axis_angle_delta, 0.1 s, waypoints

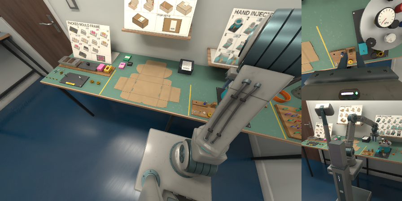R 485 -178 163, 1 0 -100, -12 -99 0, 25. Base. Camera -10 168 634, 51 14 -85, 26 -97 0

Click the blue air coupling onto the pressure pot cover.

position: -3.8 5.7 -3.2; rotation: -0.02 0.35 0.94 1.5
base: 0.0 0.0 0.0
